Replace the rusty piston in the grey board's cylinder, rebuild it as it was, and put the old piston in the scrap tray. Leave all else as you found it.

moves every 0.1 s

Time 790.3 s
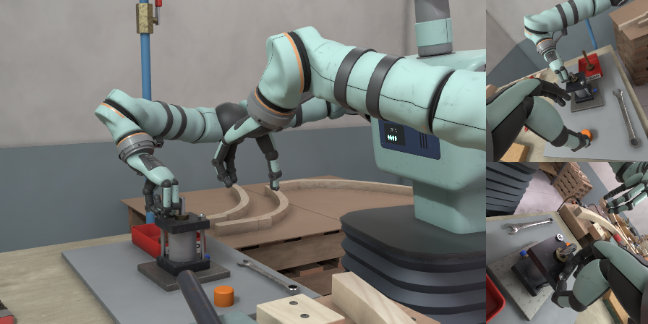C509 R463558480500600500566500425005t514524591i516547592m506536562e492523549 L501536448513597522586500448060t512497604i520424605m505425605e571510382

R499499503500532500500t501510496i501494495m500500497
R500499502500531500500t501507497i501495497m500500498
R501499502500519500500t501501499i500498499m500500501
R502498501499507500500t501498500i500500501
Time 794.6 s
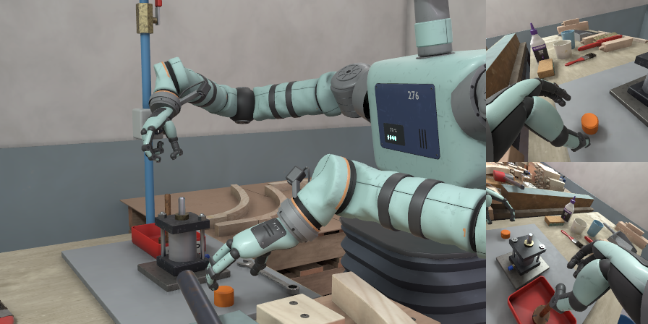C509 R461538513528594480441500419018t514518591i514561592m506536562e499515603 L495569442468582548583500555060t512497604i520424605m505425605e585536385

hold
hold
hold
L498507506t500498500i500501500
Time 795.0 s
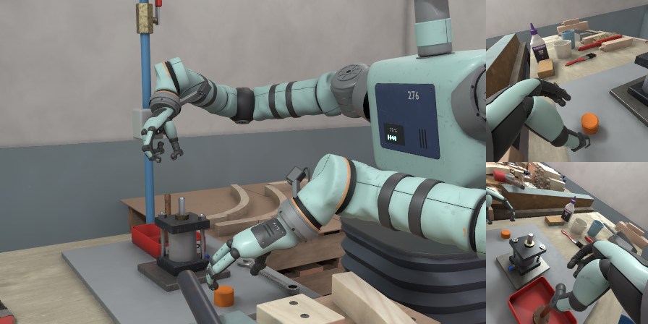C509 R461539513528594480441500419018t514518591i514561592m506536562e499515602 L494569442468582548583500555060t512497604i520424605m505425605e585536385

L495516512t500494500i500503500m500503500
L494519515t500497500m500502500
L494518513t500495500i500506500m500505500
L497510508t500496500i500505500m500505500
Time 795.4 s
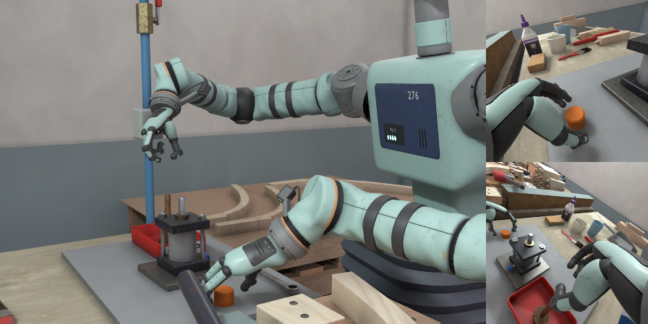C509 R461539513528594480441500419018t514518591i514561592m506536562e499515602 L492578448469582548583500555051t513492604i520429605m505428605e581544390

L500502503i500505500m500505500
Lt500497500i500502500m500502500
Lt500492499i500504500m500503499
L501499500t500496500i500505500m500505500
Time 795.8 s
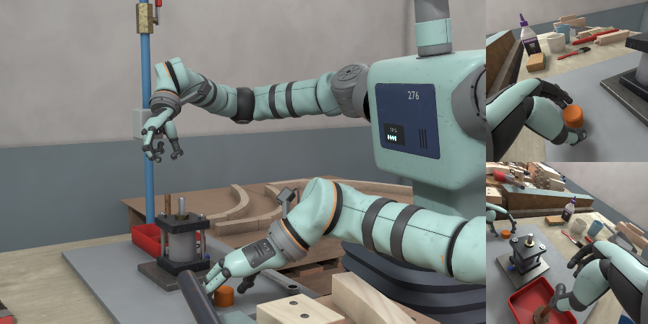C509 R461539513528594480441500419018t514518591i514561592m506536562e499515602 L492578448468582548583500555044t513488604i520432605m505432605e581545390

Lt500496500i500505500
Lt500497500i500505500m500504500
Lt500497500i500505500m500505500
Lt500497500i500505500m500505500
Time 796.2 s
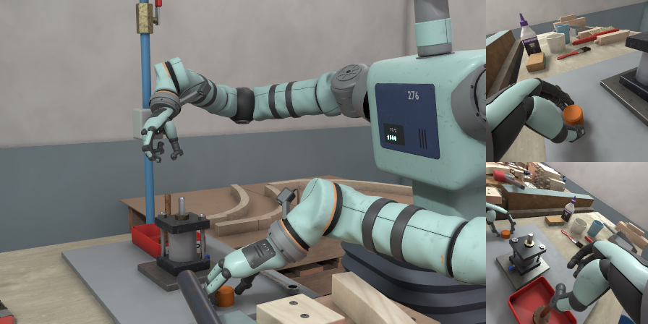C509 R461539513528594480441500419018t514518591i514561592m506536562e499515602 L491578448468582548583500555033t513483604i520439605m505437605e581545390

Lt500497500i500505500m500505500
Lt500497500i500505500m500505500
Lt500496500i500505500m500505500
Lt500501500i500499500m500505500
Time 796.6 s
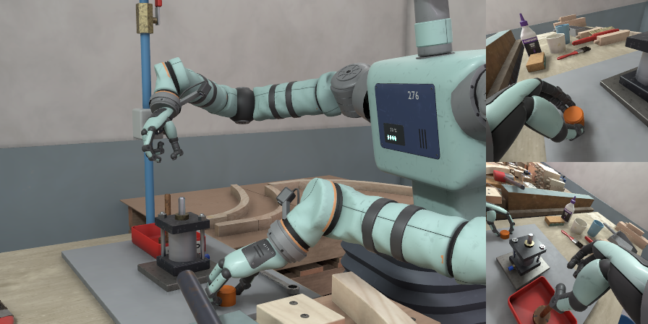C509 R461539513528594480441500419018t514518591i514561592m506536562e499515602 L491578448468582548583500555026t513482604i520443606m505443605e581545390

Li500499500m500505500
Lt500496499i500503499m500501499
Lt501490499i499506499m500501499
Lt500491499
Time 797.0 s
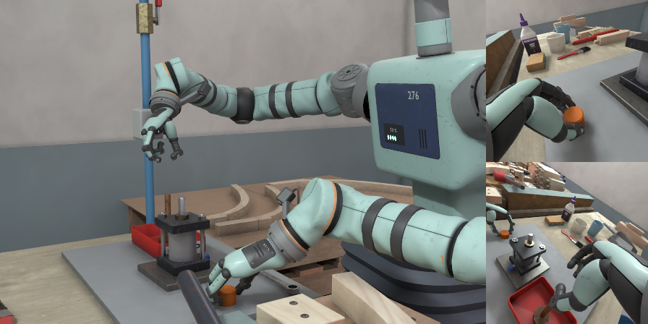C509 R461539513528594480441500419018t514518591i514561592m506536562e499515602 L491578448468582548583500555025t513481604i520444605m505445605e581545390

Lt500494499i500503499
Lt500493499i500504499m500502499
Li500505499m500503499
Lt501492498i499505499
hold
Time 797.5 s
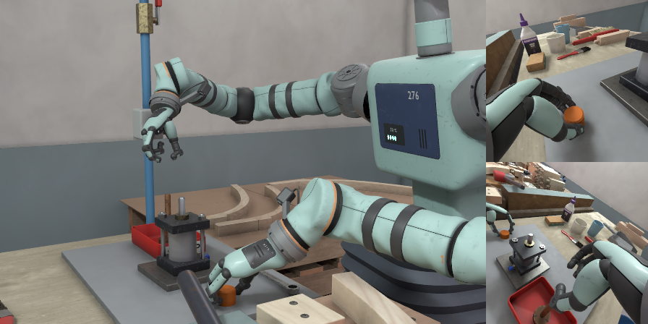C509 R461539513528594480441500419018t514518591i514561592m506536562e499515602 L492578448468582548583500555024t513481604i520444605m505445605e581545390

L501497500t501491498
L501492500
L501483500
L501467500i499506499
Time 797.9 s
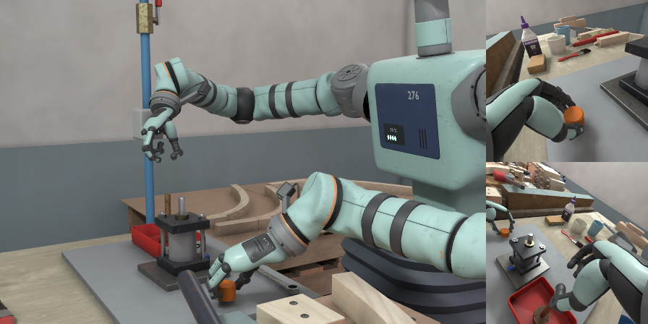C509 R461539513528594480441500419018t514518591i514561592m506536562e499515602 L491575448468582548583500555024t513481604i520444605m505445605e581543390

L501453500m500504499
L501446501e485469490
L500445501t501490498
L498446504t501489498
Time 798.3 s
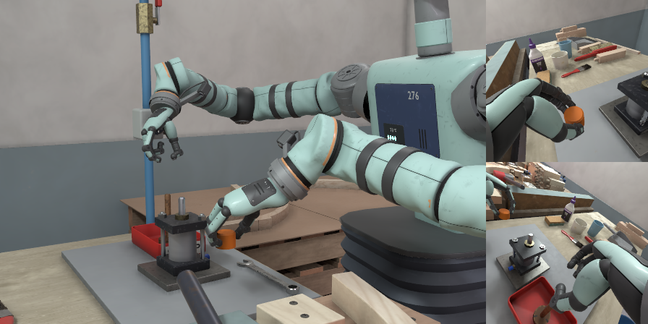C509 R461539513528594480441500419018t514518591i514561592m506536562e499515602 L491553448468582547583500556024t513481604i520444606m505445605e575531386

L495450510i499506498m500504498
L486464523
L478479535
L473490542
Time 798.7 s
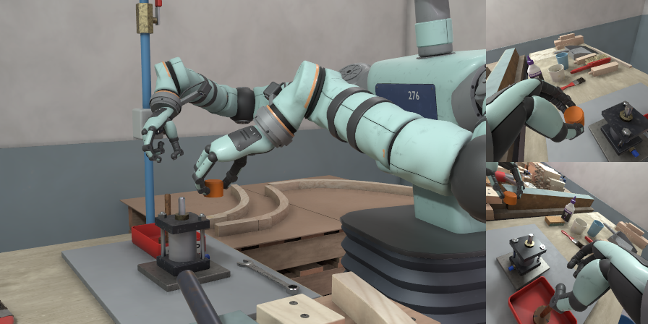C509 R461539513528594480441500419018t514518591i514561592m506536562e499515602 L485537457468582548583500555024t513481604i520444605m505445605e560523391

L472497544
L473501544
L476504540
L486509525
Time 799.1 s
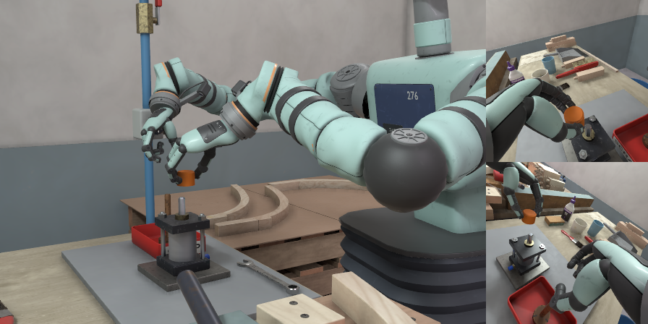C509 R461539513528594480441500419018t514518591i514561592m506536562e499515603 L473538476469582547583500555024t513481604i520444605m505445605e543524406

L496512508
L501508500t501491498m500503499
Lt500493499i500505499m500502500
hold
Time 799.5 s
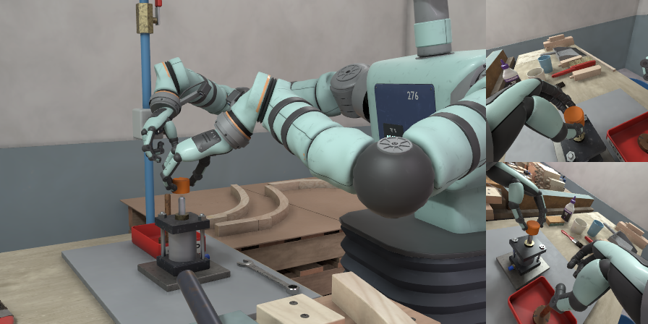C509 R461539513528594480441500419018t514518591i514561592m506536562e499515603 L472542478468582547583500555024t513481604i520444605m505445605e542527409

hold
L501500500501500500500i499504499
L502502501502500500500
L503505501502500501500
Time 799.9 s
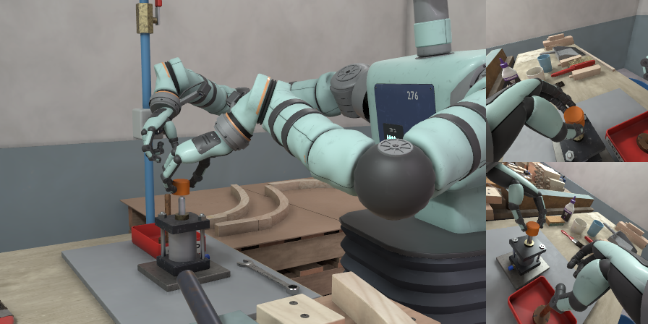C509 R461539513528594480441500419018t514518591i514561592m506536562e499515603 L472542479469581549583499555024t512481605i520444605m505445605e542528408

L502507500
L502508500501500500500
L502508500
L501507500t502492499
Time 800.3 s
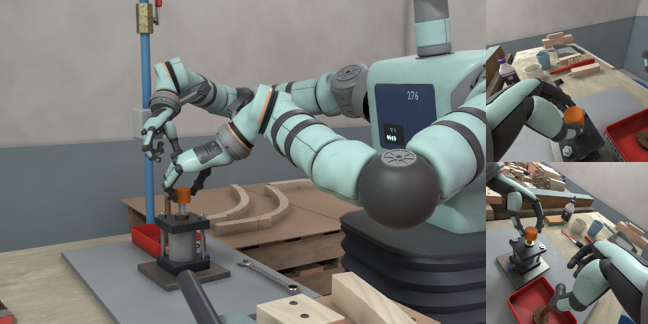C509 R461539513528594480441500419018t514518591i514561592m506536562e499515603 L472546479468581550583499555024t512481604i520444605m505445605e544531408

L501505500
hold
hold
Lt500491498i499506499m500503499
Lt500490497i499507498m500504498
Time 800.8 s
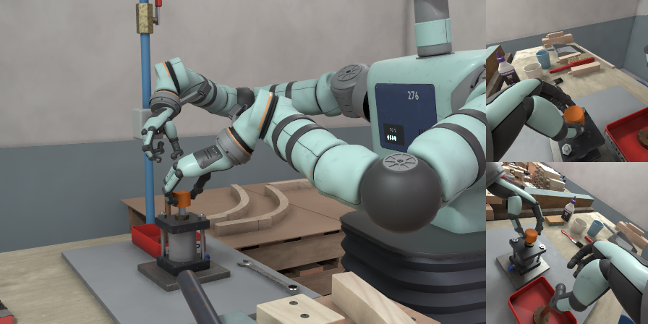C509 R461539513528594480441500419018t514518591i514561592m506536562e499515603 L472548479468581550583499555024t513481605i520444606m506445605e544532408

Lt500492498i499505499m500503499
Lt500497500i500502500m500501500
Lt500501500i500499500m500499500
Lt500501500i500498500m500498500
Lt500502500i500498500m500498500
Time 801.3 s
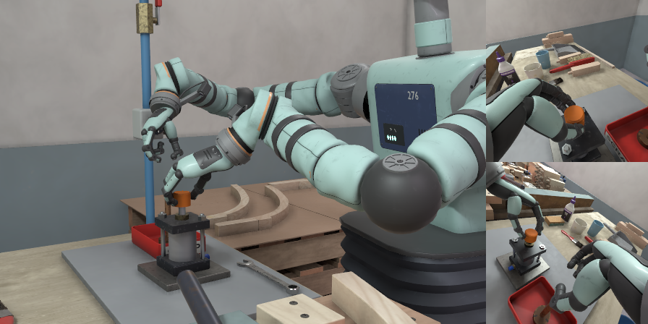C509 R461539513528594480441500419018t514518591i514561592m506536562e499515603 L472548479468581550583499555027t513482605i520442606m506444605e544532408

Lt500502500i500497500m500497500
Lt500505500i500494500m500493500
Lt500510500i500489500m500488500
Li500489500m500488500
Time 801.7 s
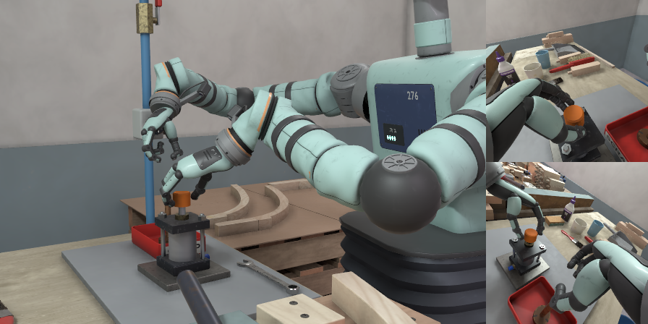C509 R461539513528594480441500419018t514518591i514561592m506536562e499515603 L472548479468581550583499555038t513487605i520436606m506437605e544532409

hold
hold
hold
L502498499
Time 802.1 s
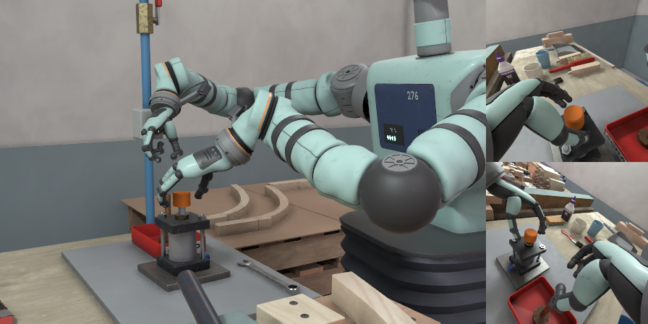C509 R461539513528594480441500419018t514518591i514561592m506536562e499515603 L472548479468581550583499555052t513493605i520429606m506429605e544532409

L504493496
L506488493
L508483490
L511479486t499501500i500498500m500498500
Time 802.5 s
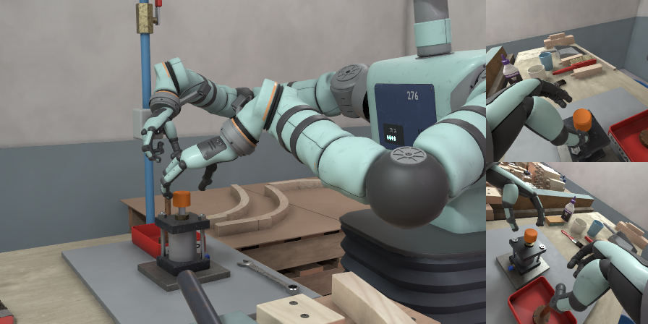C509 R461539513528594480441500419018t514518591i514561592m506536562e499515603 L475543475468581550583499555052t513493605i520429606m506429605e545530406

L517479480500503500500
L522481475500507500500t500503500i500497500m500497500
L526483471500509500500
L529485469500510500500t500503500i500497500m500497500
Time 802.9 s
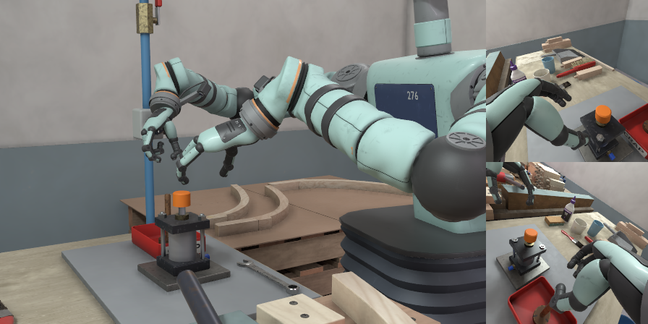C509 R461539513528594479441500419018t514518591i514561592m506536562e499515603 L484535464473580553588499547057t513495605i520426606m506426605e555524395

L530486469500510500500t500503500m500497500
L529486470500510499500t500503500i500497500m500497500
L524488476500509499500
L517491482500507500500
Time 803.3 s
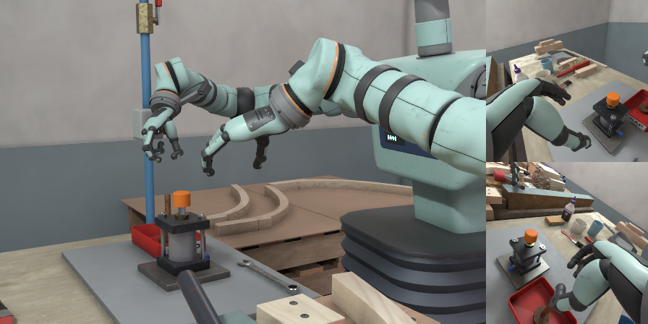C509 R462538513528594480441500419018t514518591i514561592m506536562e499515603 L495530452481581556594499534063t513498605i520423606m506423605e572519383

L510495490
hold
hold
hold
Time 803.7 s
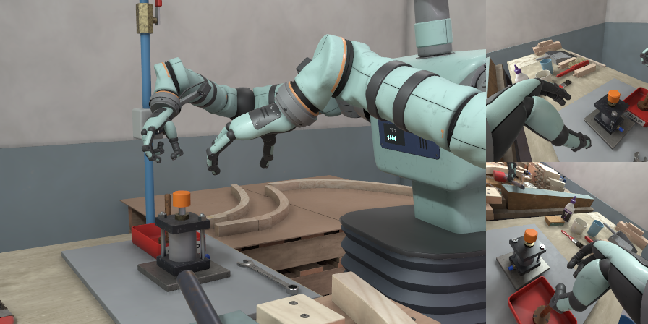C509 R461539513528594480441500419018t514518591i514561592m506536562e499515602 L497530451482581556595499532063t513498605i520422606m506423605e576517382

hold
hold
hold
hold
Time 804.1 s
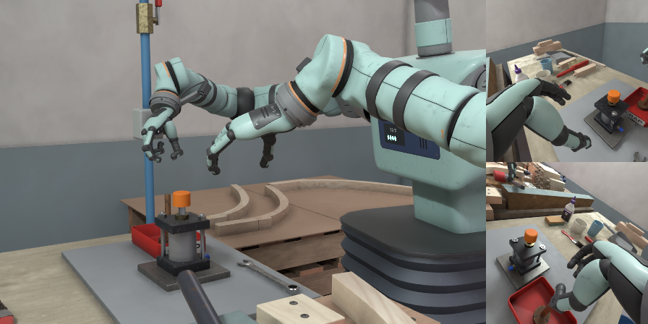C509 R461539513528594480441500419018t514518591i514561592m506536562e499515602 L497530451482581556595499532063t513498605i520422606m506423605e576517382

hold
hold
hold
hold
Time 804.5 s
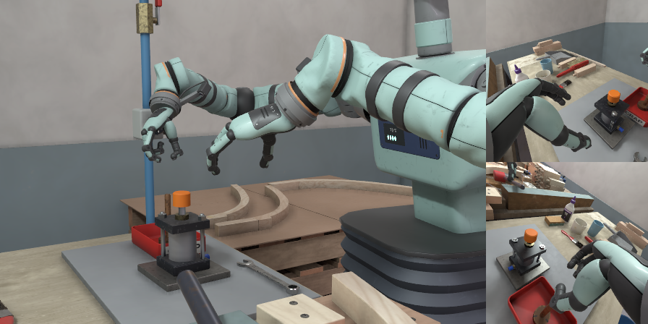C509 R461539513528594480441500419018t514518591i514561592m506536562e499515602 L497530451482581556595499532063t513498605i520422606m506423605e576517382

done
